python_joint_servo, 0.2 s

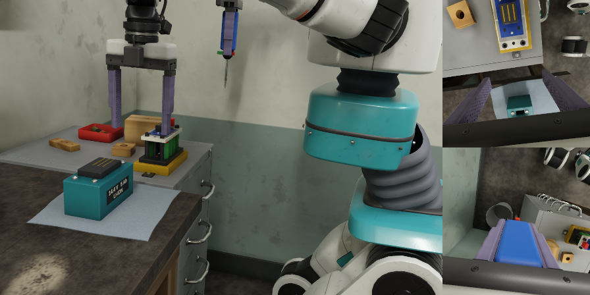R joints 112 52 -90 98 -74 105 -146, 448 -272 258, 0 0 -100, -25 97 0, 42. L joints 111 38 -112 104 -76 77 -19, 452 167 122, 1 -1 -100, -99 -17 0, 98. Torso joints 271. Base. Camera -1 836 329, 36 -89 -29, -92 -40 7
right.servo_j([1.954, 0.912, -1.567, 1.711, -1.287, 1.835, -2.554])
right.gripper.move(0.042)
left.servo_j([1.933, 0.666, -1.953, 1.815, -1.329, 1.349, -0.334])
left.gripper.move(0.098)
torso.move(0.271)
base.move(0.000, 0.000, 0.000)

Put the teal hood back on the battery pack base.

right.servo_j([1.956, 0.911, -1.566, 1.711, -1.287, 1.837, -2.553])
right.gripper.move(0.032)
left.servo_j([1.945, 0.809, -1.972, 1.865, -1.358, 1.378, -0.417])
